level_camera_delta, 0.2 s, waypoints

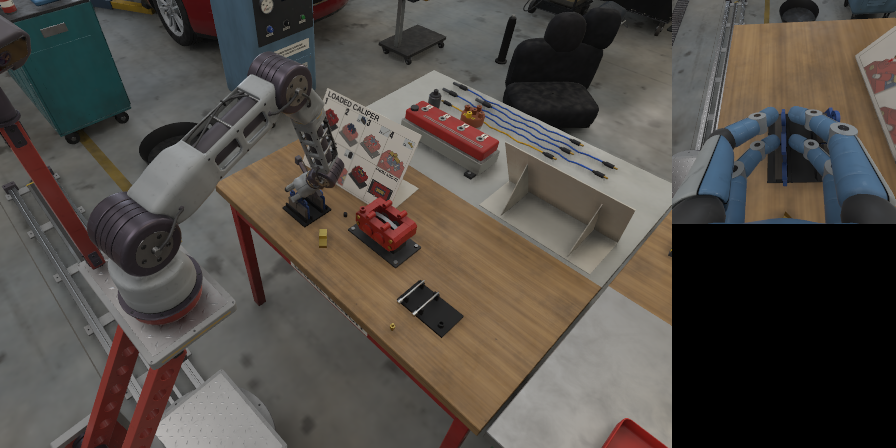R -138 1048 1109, -44 76 48, 74 1 67, 10, tips 18 -13 146, 18 13 147, -18 13 147, -18 -13 147. Base. Camera 1149, 0 74 67, 100 1 0

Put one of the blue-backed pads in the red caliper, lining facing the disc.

R500500500500500500492t500504500i500495500m500495500r500505500
